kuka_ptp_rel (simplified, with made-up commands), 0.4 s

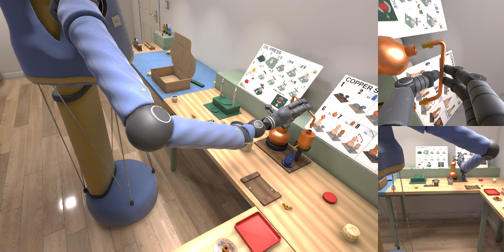R joints 58 52 -92 89 39 -3 89, 1005 -266 283, 89 44 15, 2 -36 93, 4, tips 0 -14 176, 15 13 178, -15 13 178. Torso joints 834. Base. Camera 487 -1093 765, 1 81 -59, 100 2 4

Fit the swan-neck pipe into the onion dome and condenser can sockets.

PTP_REL {A1 -0.58, A2 -0.35, A3 0.14, A4 -0.93, A5 0.31, A6 0.66, A7 0.09}
GRIP(0.0)
